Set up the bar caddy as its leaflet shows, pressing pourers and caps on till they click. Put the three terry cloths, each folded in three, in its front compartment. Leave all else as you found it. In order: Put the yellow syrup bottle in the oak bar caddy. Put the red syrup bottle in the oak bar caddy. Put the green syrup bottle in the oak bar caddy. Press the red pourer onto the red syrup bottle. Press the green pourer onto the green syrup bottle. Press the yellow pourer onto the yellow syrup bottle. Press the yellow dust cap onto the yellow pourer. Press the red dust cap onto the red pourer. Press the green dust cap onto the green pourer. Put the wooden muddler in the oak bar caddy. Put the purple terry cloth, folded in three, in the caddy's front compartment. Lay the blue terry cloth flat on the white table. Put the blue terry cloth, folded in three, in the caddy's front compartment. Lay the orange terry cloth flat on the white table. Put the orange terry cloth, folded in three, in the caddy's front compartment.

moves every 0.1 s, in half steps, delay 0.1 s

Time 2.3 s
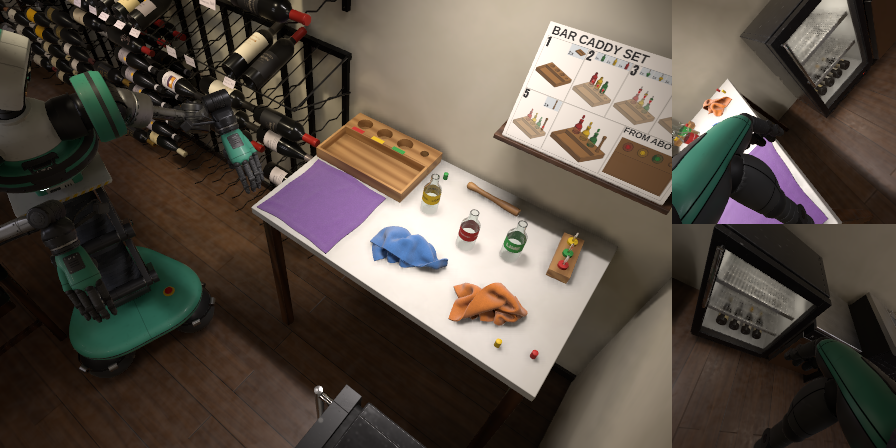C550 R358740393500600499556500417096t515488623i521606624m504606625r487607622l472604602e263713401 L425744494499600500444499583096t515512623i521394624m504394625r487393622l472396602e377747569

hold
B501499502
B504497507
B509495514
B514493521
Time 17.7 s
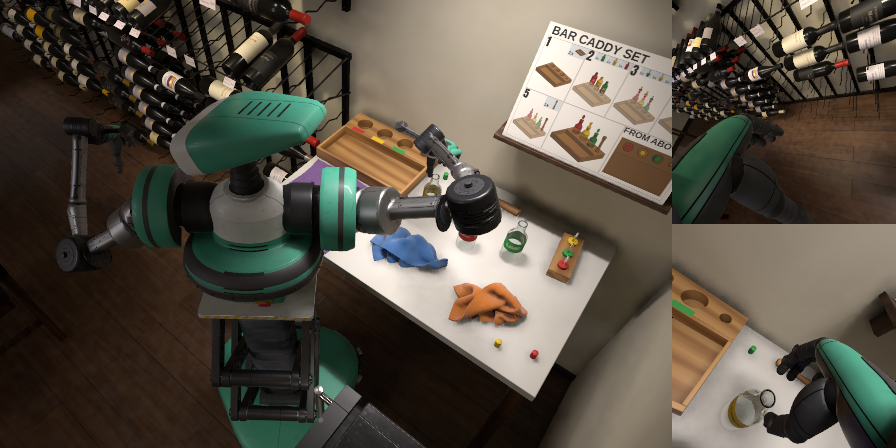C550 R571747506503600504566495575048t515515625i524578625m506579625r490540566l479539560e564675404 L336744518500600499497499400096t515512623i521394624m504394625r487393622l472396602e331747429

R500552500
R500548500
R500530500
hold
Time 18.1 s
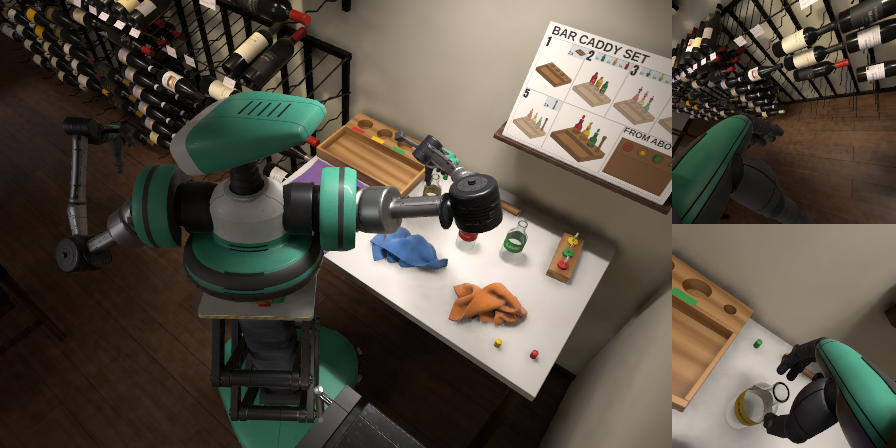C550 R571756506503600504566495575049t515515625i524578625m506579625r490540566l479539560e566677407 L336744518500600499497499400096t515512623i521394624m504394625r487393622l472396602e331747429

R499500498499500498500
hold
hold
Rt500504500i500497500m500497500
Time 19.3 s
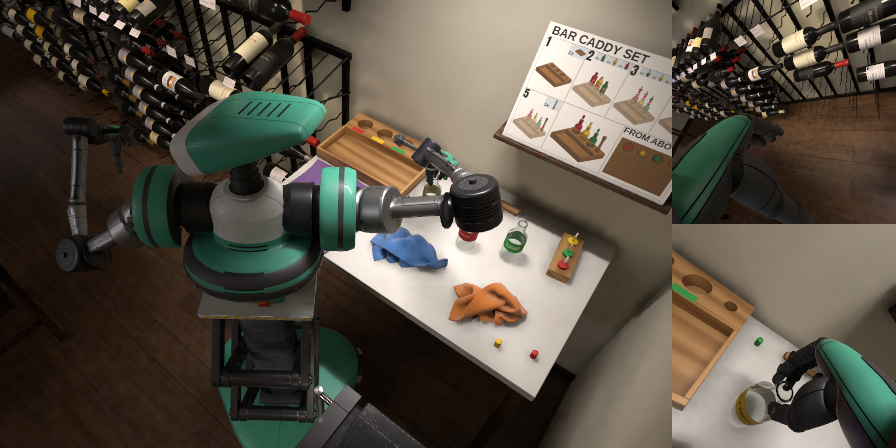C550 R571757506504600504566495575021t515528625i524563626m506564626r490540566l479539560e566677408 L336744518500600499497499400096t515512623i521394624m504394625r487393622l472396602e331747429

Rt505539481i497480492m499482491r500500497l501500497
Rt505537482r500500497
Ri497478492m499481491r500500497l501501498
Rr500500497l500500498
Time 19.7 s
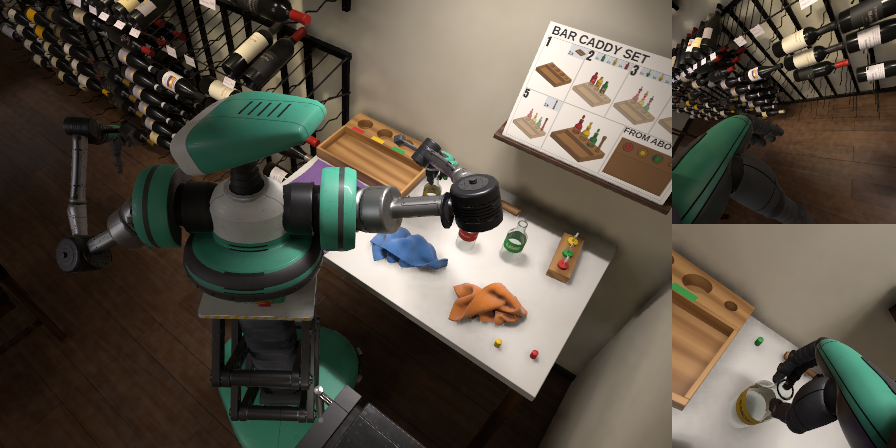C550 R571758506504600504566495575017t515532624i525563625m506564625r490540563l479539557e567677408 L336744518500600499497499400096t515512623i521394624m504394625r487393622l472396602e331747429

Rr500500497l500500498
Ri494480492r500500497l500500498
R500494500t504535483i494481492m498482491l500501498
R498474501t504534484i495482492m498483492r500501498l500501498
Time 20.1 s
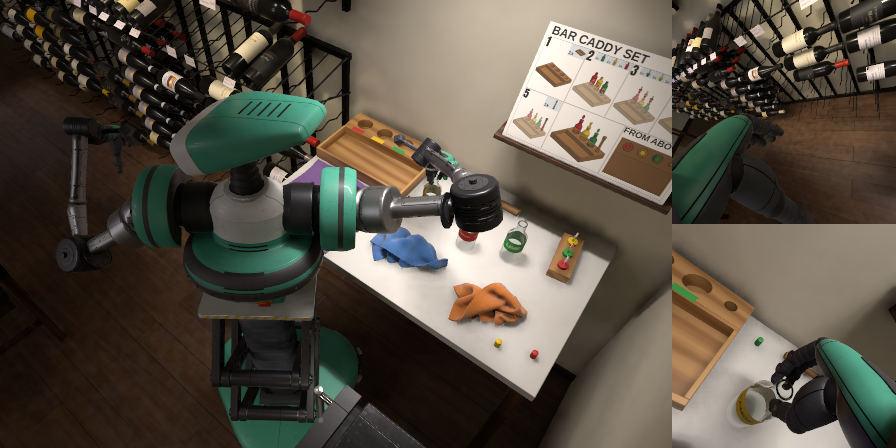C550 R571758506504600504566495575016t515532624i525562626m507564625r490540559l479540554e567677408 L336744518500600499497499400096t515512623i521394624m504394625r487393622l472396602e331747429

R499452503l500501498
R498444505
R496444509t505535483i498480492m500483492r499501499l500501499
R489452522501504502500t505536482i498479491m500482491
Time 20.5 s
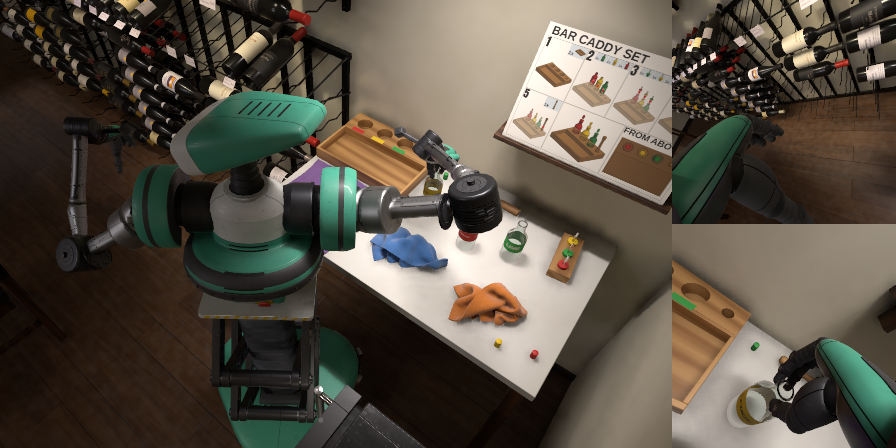C550 R571750506504600504566495575017t515532624i523563625m505564625r491541557l478541552e565675406 L336744518500600499497499400096t515512623i521394624m504394625r487393622l472396602e331747429

R482458539501506502500t505537482r499501499
R471468560498508501500i496479492r500502499
R462474574498508501500t504536482i495480492
R462486578500510500500
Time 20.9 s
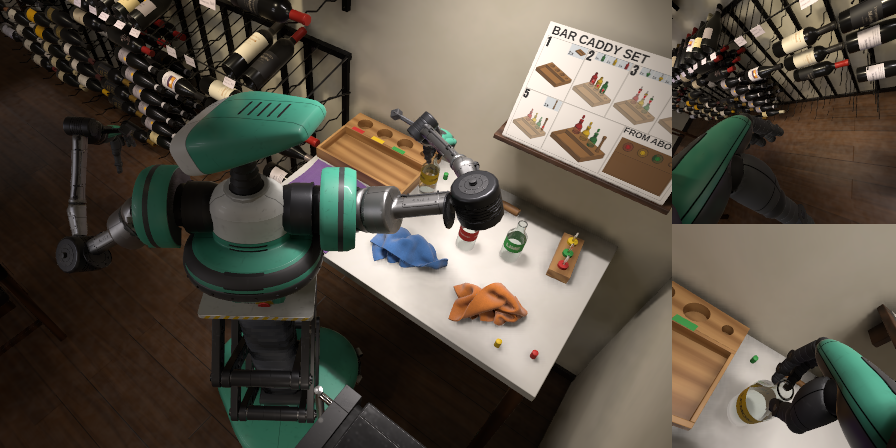C550 R567741514504600504569495572016t516532624i526561625m505564625r490542556l478542551e569679412 L336744518500600499497499400096t515512623i521394624m504394625r487393622l472396602e331747429

R464494575500510500500t504535483i495482492
R469500570500510500500e514658614
R471502569500510500500
R464498577499510498500
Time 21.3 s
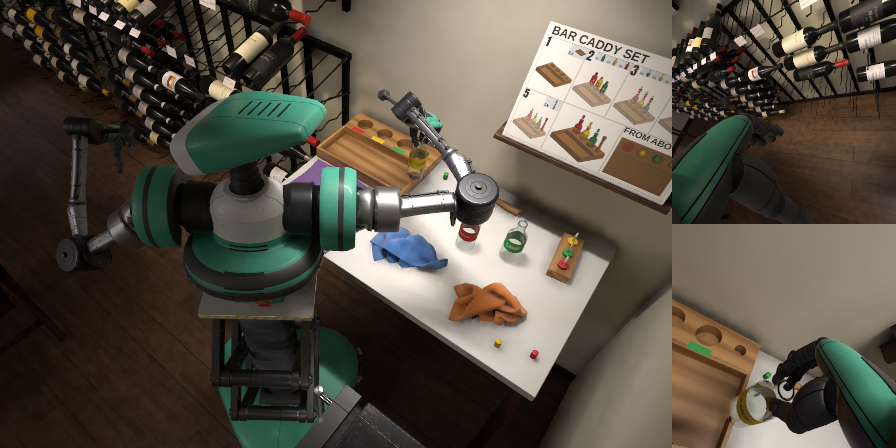C550 R560740530503600503575496566016t516532624i524562625m505564625r490543556l478542551e575705435 L336744518500600499497499400096t515512623i521394624m504394625r487393622l472396602e331747429

R461500581499510498500
R460498584501510497500
R463496585501510497500
R465496584501510497500
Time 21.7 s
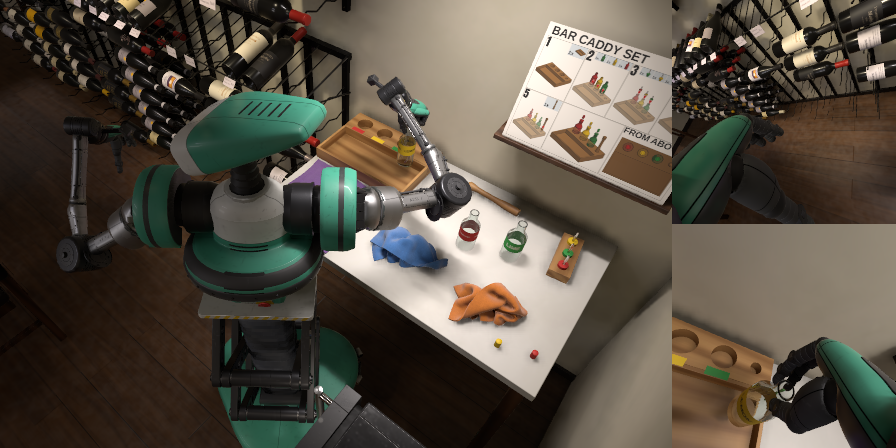C550 R552740547503600503580496560016t516532624i524562625m505564625r490543556l478542551e566725459 L336744518500600499497499400096t515512623i521394624m504394625r487393622l472396602e331747429

R468498582501510497500
R471498578502510499500
R473496577504510498500
R477496573504510498500
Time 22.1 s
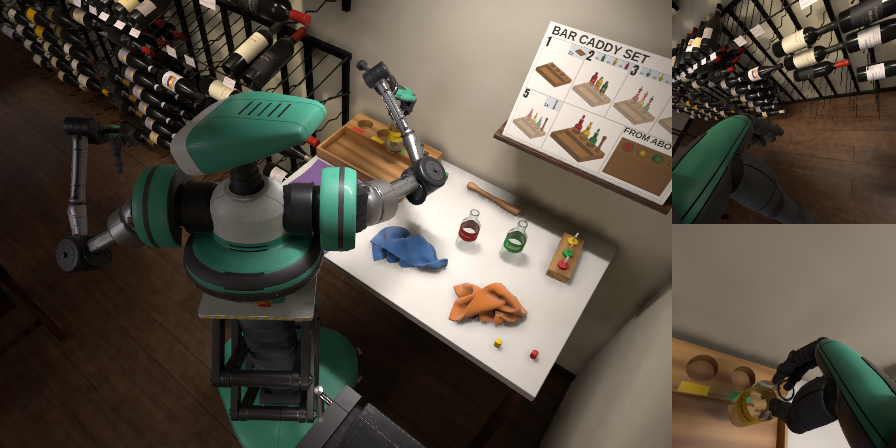C550 R546740564503600501584496553016t516532624i524562625m505564625r490543556l478542551e553727478 L336744518500600499497499400096t515512623i521394624m504394625r487393622l472396602e331747429

R479498567504508498500
R483504563502508499500
R486510559504506498500
R489514553503506496500
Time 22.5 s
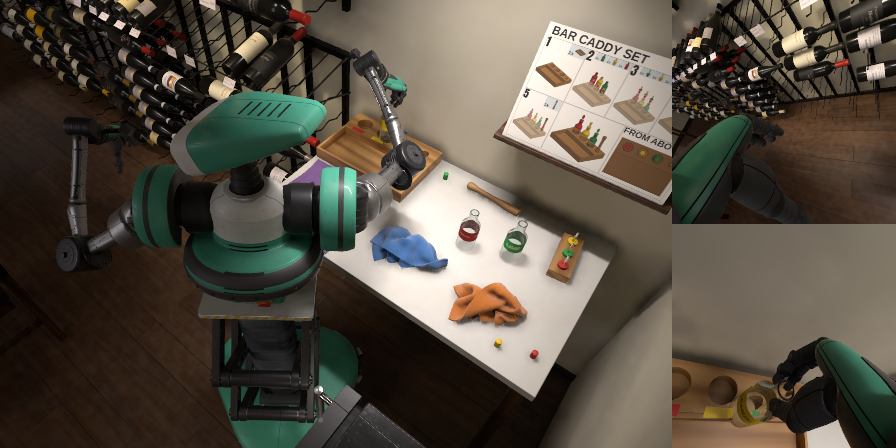C550 R541741578503600501588496548016t516532624i524562625m505564625r490543556l478542551e540723489 L336744518500600499497499400096t515512623i521394624m504394625r487393622l472396602e331747429

R493514547503506496500
R498508530
hold
hold
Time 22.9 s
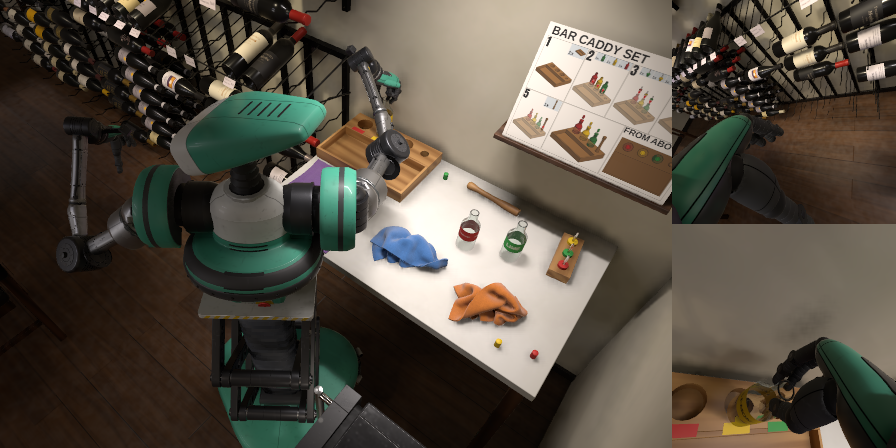C550 R538744587505600501590495544016t516532624i524562625m505564625r490543556l478542551e531719495 L336744518500600499497499400096t515512623i521394624m504394625r487393622l472396602e331747429

hold
hold
hold
Rt503535483i496480492
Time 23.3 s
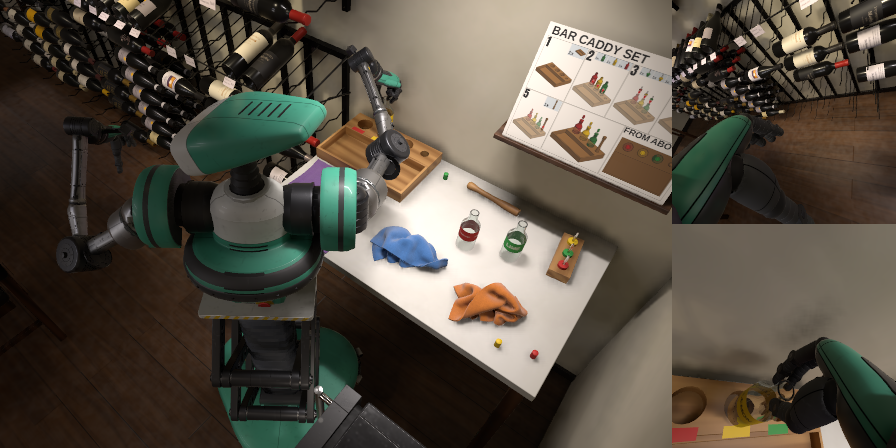C550 R539744588505600502590495544016t516532624i524562625m505564625r490543556l478542551e531720495 L336744518500600499497499400096t515512623i521394624m504394625r487393622l472396602e331747429

hold
R501498502
R505500504
R505502506
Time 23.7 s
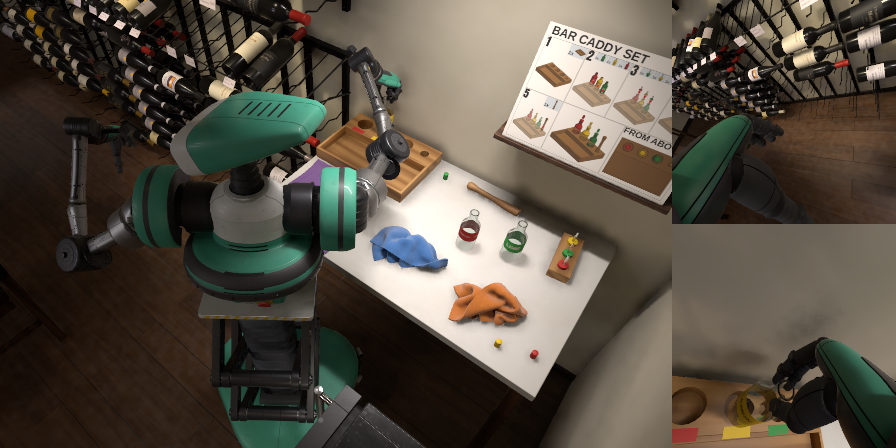C550 R539744588505600502590494544016t515532624i524562625m505564625r490543556l478542551e531719495 L336744518500600499497499400096t515512623i521394624m504394625r487393622l472396602e331747429

R505504506
R504504507501500502500
R502506504
R500508500
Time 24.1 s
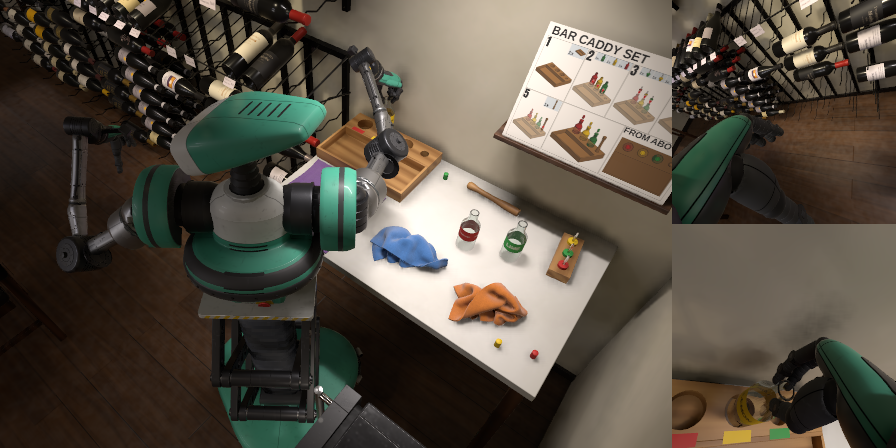C550 R540745589505600502590495544016t515532624i524562625m505564625r490543556l478542551e530719495 L336744518500600499497499400096t515512623i521394624m504394625r487393622l472396602e331747429

R502510499
R502510499
R500510500e504498498
R500510500
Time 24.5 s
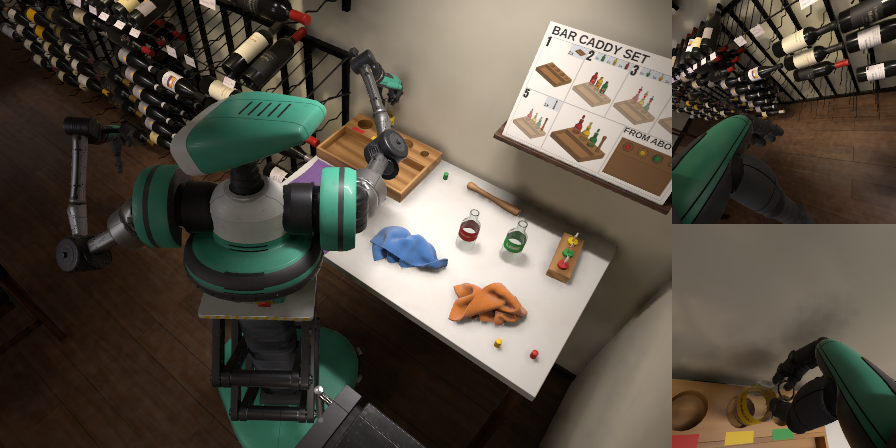C550 R541748590504600502590495544016t515532624i524562625m505564625r490543556l478542551e530720495 L336744518500600499497499400096t515512623i521394624m504394625r487393622l472396602e331747429

R500508500t502534484
R499510498
R499510498
R499510498
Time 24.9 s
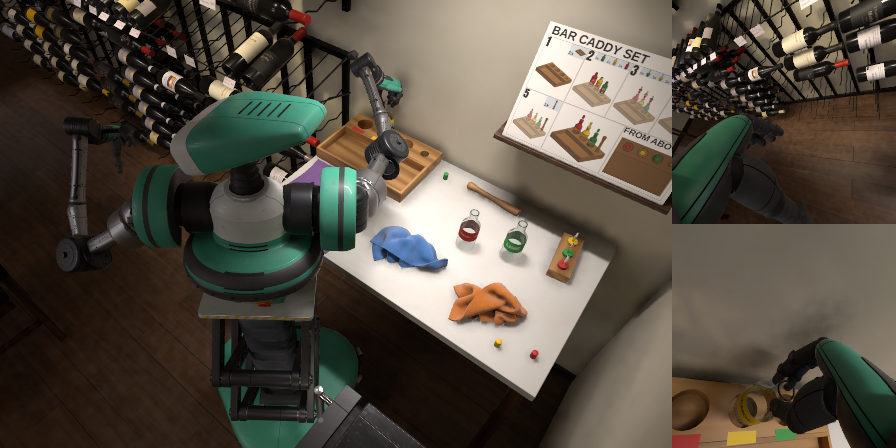C550 R540750590504600502590495544016t515532624i524562625m505564625r490543556l478542551e530720495 L336744518500600499497499400096t515512623i521394624m504394625r487393622l472396602e331747429

R500510500
R500508500
R500510500
R499510498
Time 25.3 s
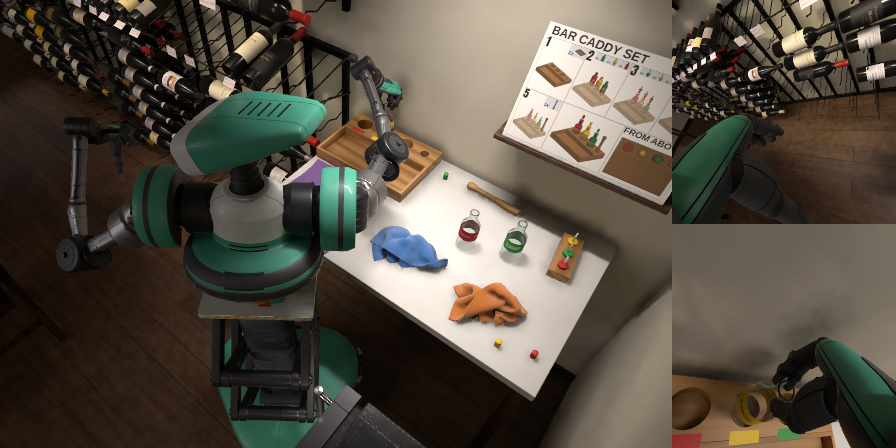C550 R540753590504600502590495544016t514532624i524562625m505564625r490543556l478542551e530721494 L336744518500600499497499400096t515512623i521394624m504394625r487393622l472396602e331747429

R499510498
R502508499
R502510499
R500510500
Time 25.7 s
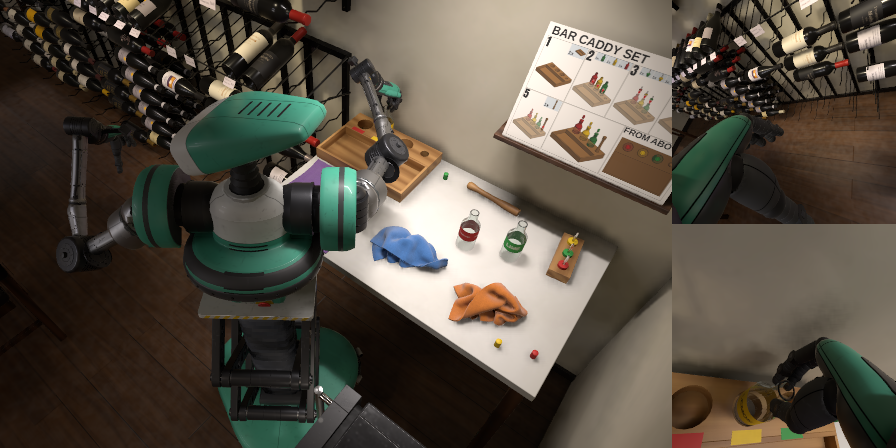C550 R540755590504600503589495544016t514532624i524562625m505564625r490543556l478542551e530723494 L336744518500600499497499400096t515512623i521394624m504394625r487393622l472396602e331747429

hold
R500498500
hold
hold
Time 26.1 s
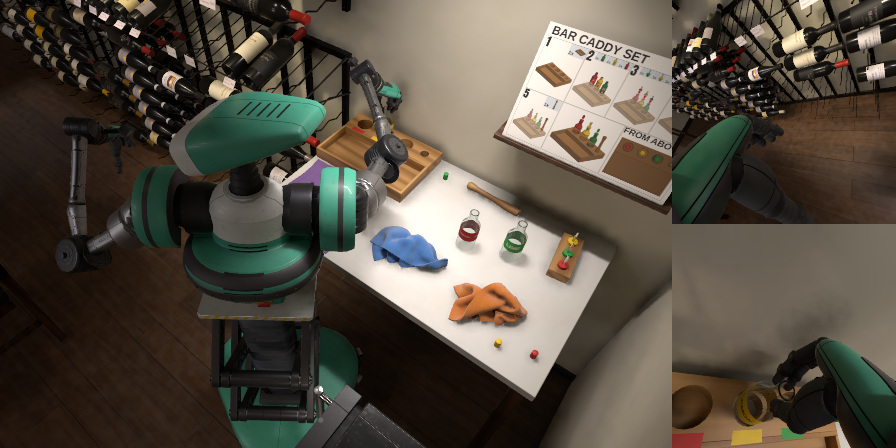C550 R540755589504600503589495544016t514532624i524561625m505564625r490543556l478542551e530723494 L336744518500600499497499400096t515512623i521394624m504394625r487393622l472396602e331747429

hold
hold
hold
R500500500t502518494i498490497m501490496
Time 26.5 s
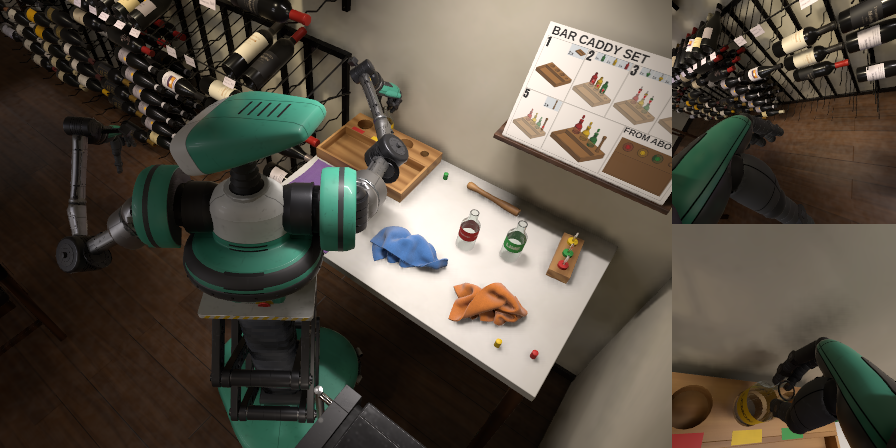C550 R540755590504600503589495544016t514532624i524561625m505564625r490543556l478542551e530723494 L336744518500600499497499400096t515512623i521394624m504394625r487393622l472396602e331747429

Rt500501500i500499500m500499500
Rt500499500i500501500m500501500
Rt500499500i500501500m499502500
Rt500499500i500502500m500502500
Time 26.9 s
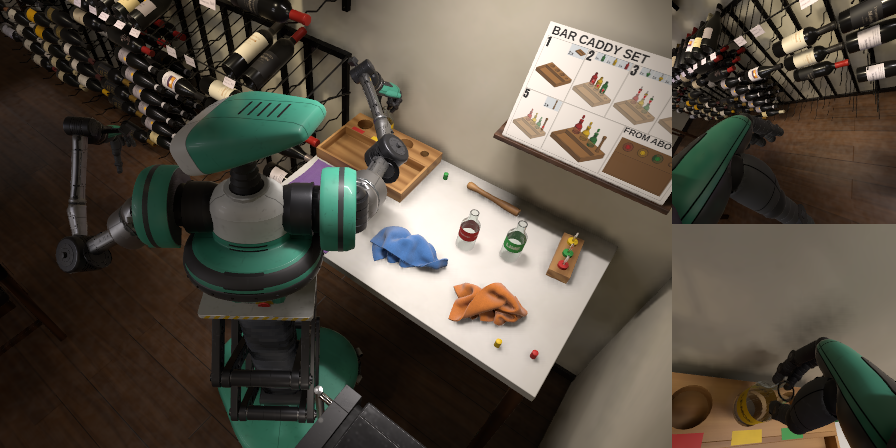C550 R540755590504600503590495544021t514529624i525564626m505566625r490543556l478542551e530723494 L336744518500600499497499400096t515512623i521394624m504394625r487393622l472396602e331747429

Rt500498500i500502500m500502500
Rt500491500i500509500m501509500r500498503l501498502
Rt501491500i499509500m501509500r500497504l501497503
Rt501494500m501506500r500498507l500499504
Ri499502500m501500500l500499503
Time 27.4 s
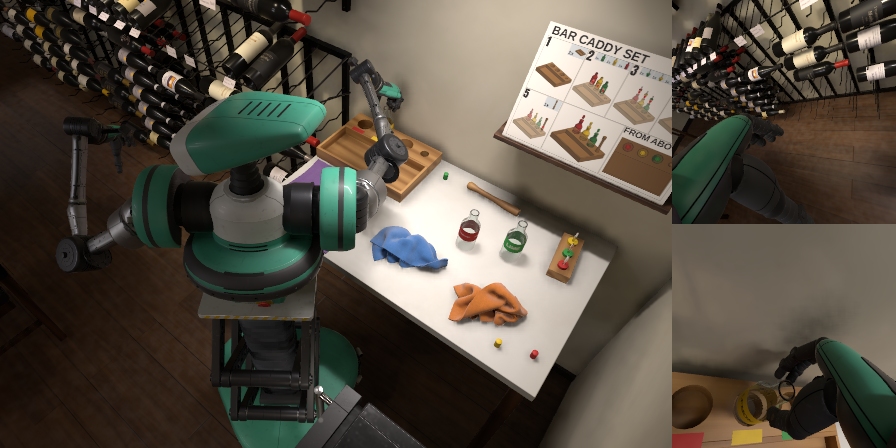C550 R540755590504600502589495544038t515521624i524572626m506575625r490541559l479539553e530723494 L336744518500600499497499400096t515512623i521394624m504394625r487393622l472396602e331747429

Rr500500504
Rl500500502
Rr500500502l501500502
Rr500500502
Rl500500502
Rl500500502
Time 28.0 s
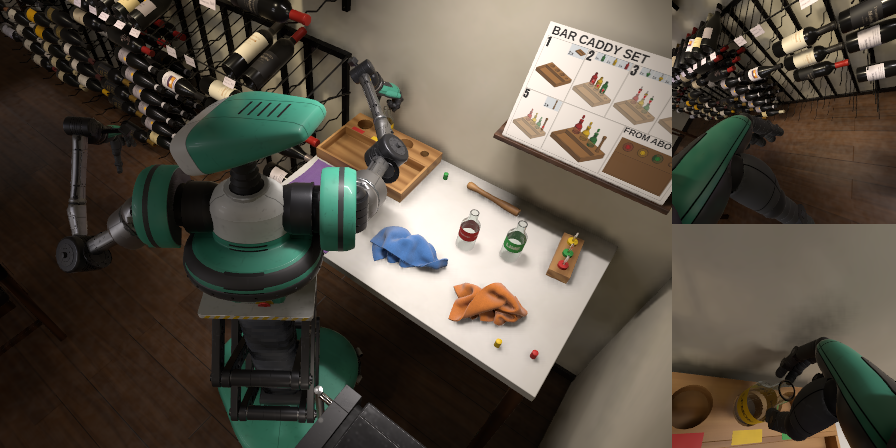C550 R540755590504600503589495544038t515520624i523573626m506574625r490540565l479539558e530723494 L336744518500600499497499400096t515512623i521394624m504394625r487393622l472396602e331747429

R500482500
R500452500
R499446498
R499470498
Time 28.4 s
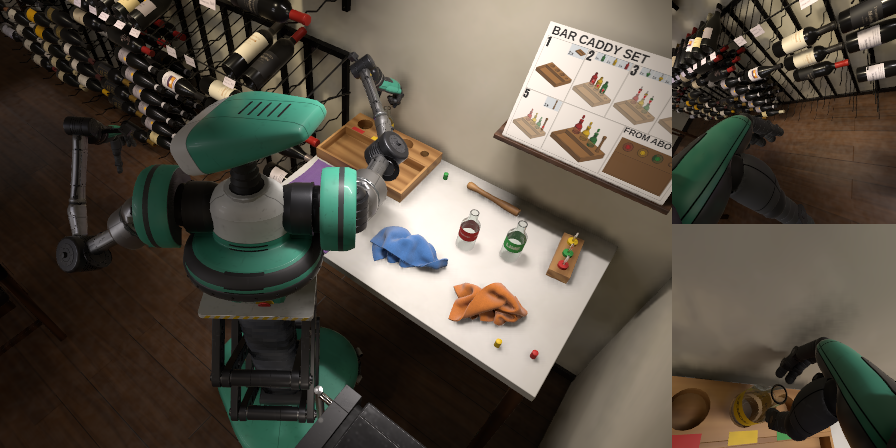C550 R540749590504600503590495544038t515520624i523573626m506574625r490540566l479539559e530721495 L336744518500600499497499400096t515512623i521394624m504394625r487393622l472396602e331747429

hold
hold
R506490481t500497500i500503500m500503500
R510480459500498500500t500496500i500504500m500504500
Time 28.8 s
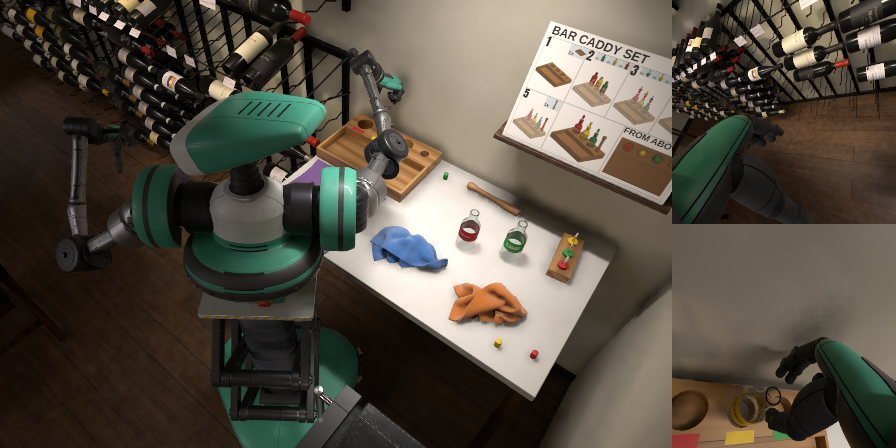C550 R540747589504600502590495544038t515520624i523573626m506574625r490540566l479539559e530719495 L336744518500600499497499400096t515512623i521394624m504394625r487393622l472396602e331747429

R515476443
R517476437500496500500
R519478432497496499500
R521480428
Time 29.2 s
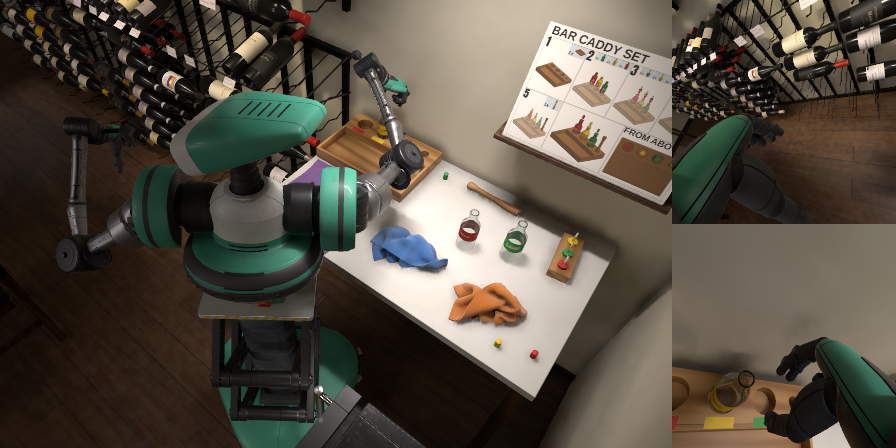C550 R543742577505600504588494546046t515516624i523577626m506577625r490540566l479539559e540724489 L336744518501600499497499400096t515512623i521394624m504394625r487393622l472396602e331747429

R524488424498498501500e560508446
R528494420498496501500
R534498414498496501500
R535500412498496501500
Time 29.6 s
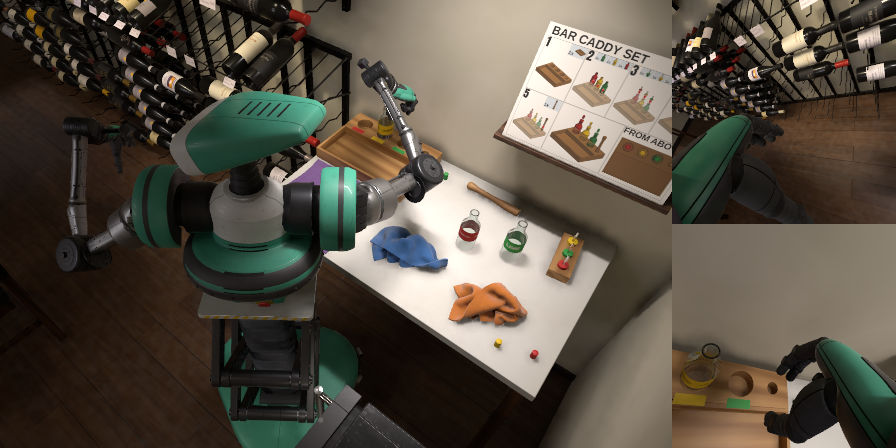C550 R548740562505600503587494548046t515516624i523577626m506577625r490540566l479539559e553726477 L336744518501600499497499400096t515512623i521394624m504394625r487393622l472396602e331747429

R537500406
R539500405498498501500
R541500402498496501500
R541500402e558432377
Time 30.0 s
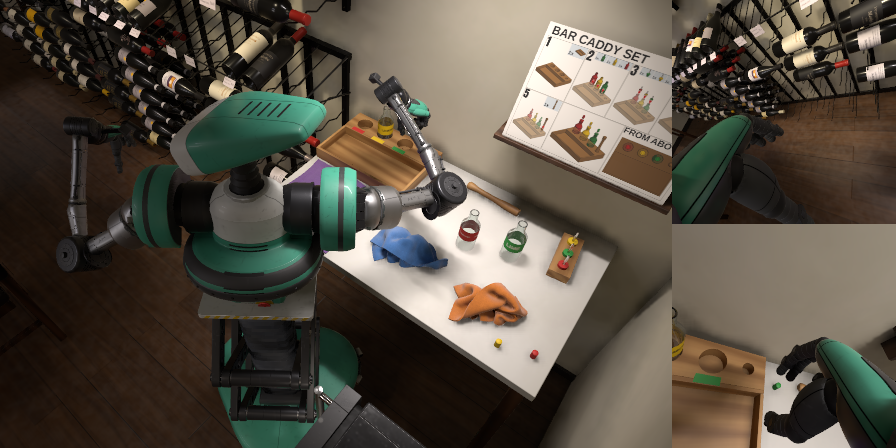C550 R556740542505600503586494550046t515516624i523577626m506577625r490540566l479539559e565726460 L336744518501600499497499400096t515512623i521394624m504394625r487393622l472396602e331747429

R539498410498498501500
R535496421500498500500
R532496423500496500500e502334382
R535494416e474340381
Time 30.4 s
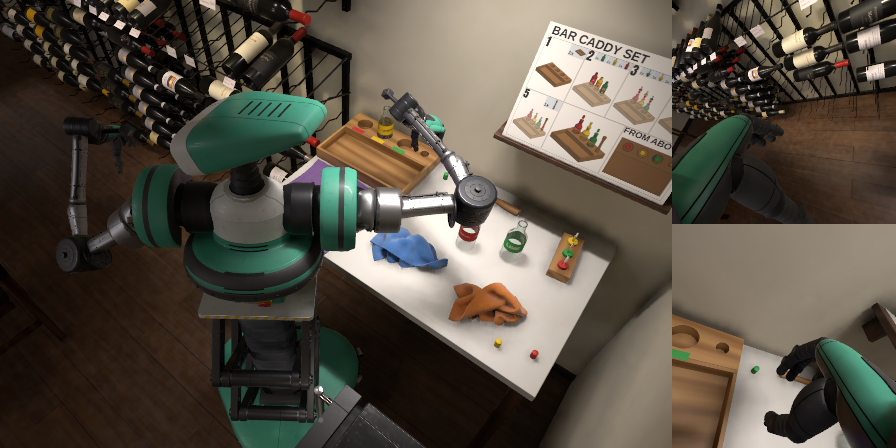C550 R564740524506600503585493553046t515516624i523577626m506577625r490540566l479539559e575705434 L336744518500600499497499400096t515512623i521394624m504394625r487393622l472396602e331747429

R543496405499498503500e453374380
R545498404499498503500
R547498408501496502500
R547498413
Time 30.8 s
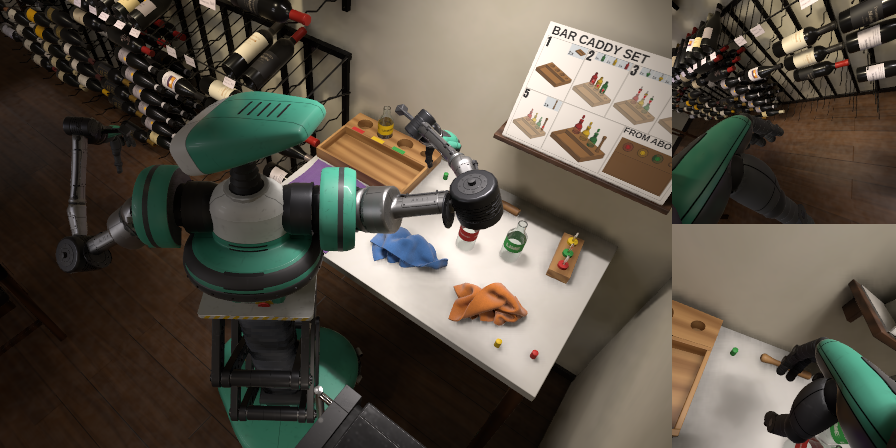C550 R572740505505600503583494555046t515516624i523577626m506577625r490540566l479539559e567678410 L336744518501600499497499400096t515512623i521394624m504394625r487393622l472396602e331747429

R545498418500496500500
R543498422e450496422
R543500426e461524425
R541506431500498500500e469544432
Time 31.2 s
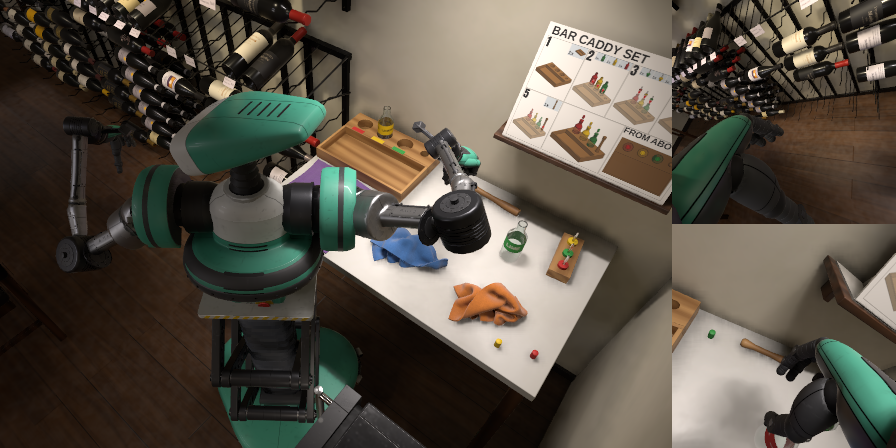C550 R582740488505600504582494557046t515516624i523577626m506577625r490540566l479539559e555672391 L336744518501600499497499400096t515512623i521394624m504394625r487393622l472396602e331747429

R538516438e474554441
R536522443e476542454
R531528448497500499500e477530465
R530526453e483554464
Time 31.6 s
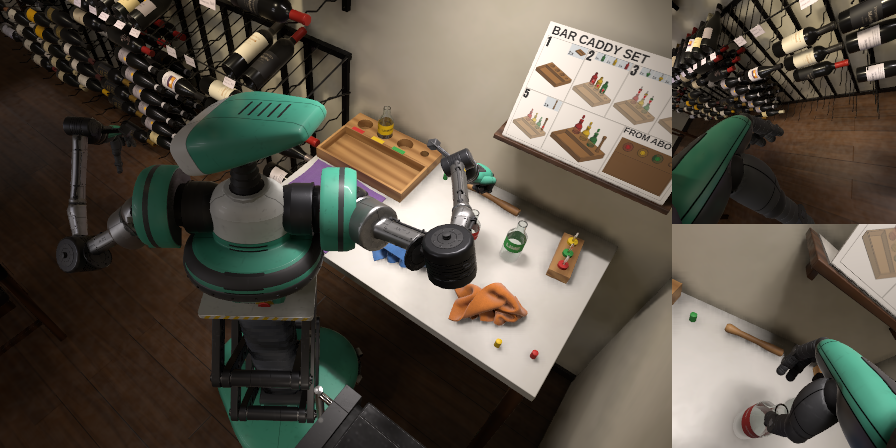C550 R590743475504600504582494558046t515516624i523577626m506577625r490540566l479539559e549681378 L336744518500600499497499400096t515512623i521394624m504394625r487393622l472396602e331747429

R524522463e493598465
R513514482e499576480
Re502530495
R500500500
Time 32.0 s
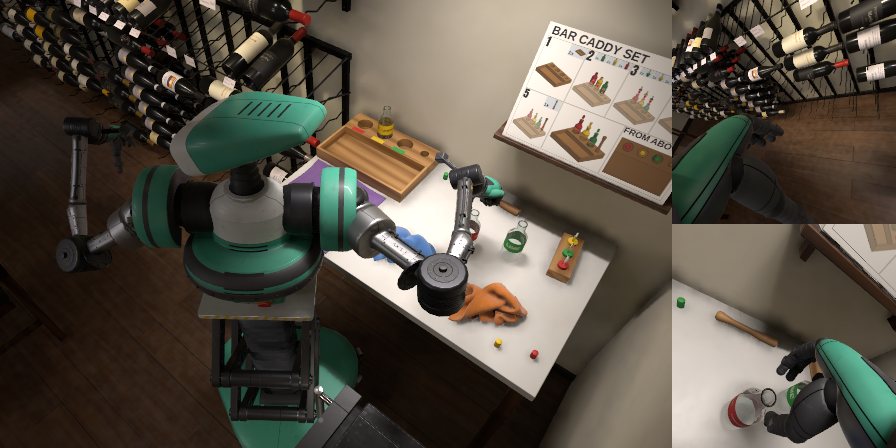C550 R594748469504600503582495558046t515516624i523577626m506577625r490540566l479539559e547696371 L336744518500600499497499400096t515512623i521394624m504394625r487393622l472396602e331747429

hold
hold
hold
R500520500
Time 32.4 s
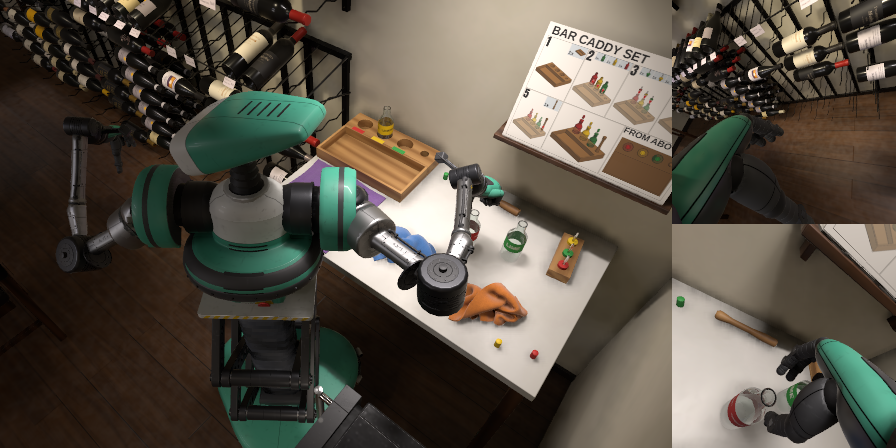C550 R594747469505600503582495557046t515516624i523577626m506577625r490540566l479539559e547696372 L336744518500600499497499400096t515512623i521394624m504394625r487393622l472396602e331747429

R500538500
R500546500
R500544500
R500528500
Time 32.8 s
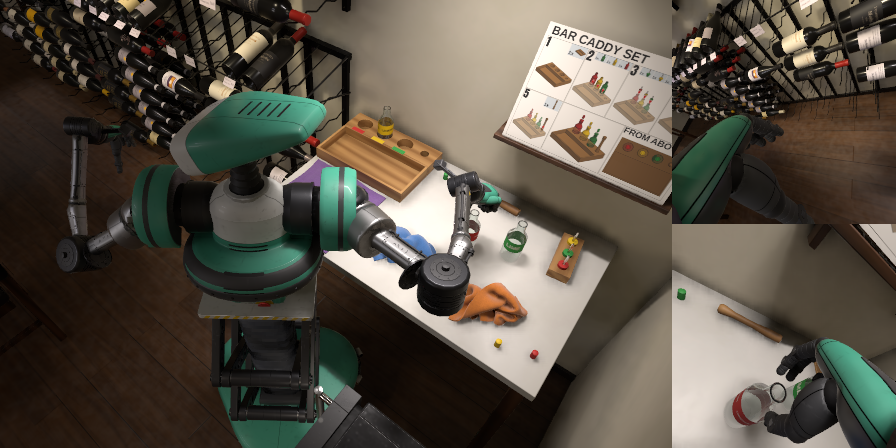C550 R594755469504600503582495558046t515516624i523577626m506577625r490540566l479539559e547697372 L336744518500600499497499400096t515512623i521394624m504394625r487393622l472396602e331747429

hold
hold
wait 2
Rt500504500i500497500m500497500
Rt500510500i500491500m500492500
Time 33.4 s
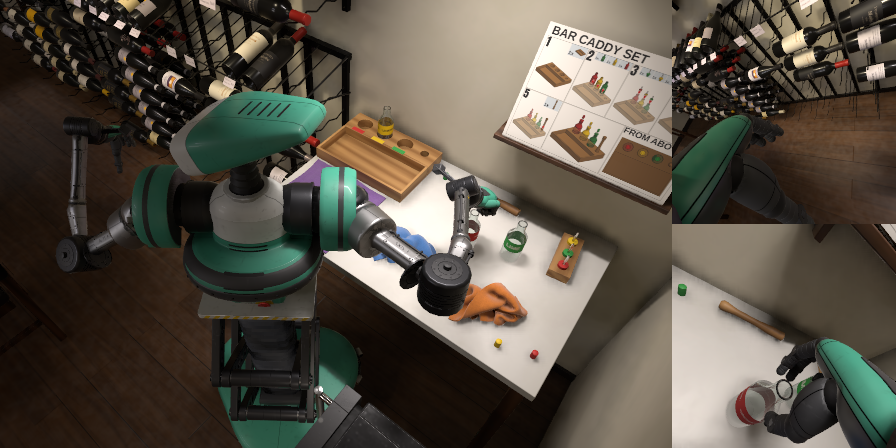C550 R594757469504600503582495558046t515516624i523577626m506577625r490540566l479539559e548697372 L336744518500600499497499400096t515512623i521394624m504394625r487393622l472396602e331747429

Rt500513500i500487500m500488500
Rt500512500i500487500m500488500
Rt500510500i500494500m500488500
Rt500501500m500495500
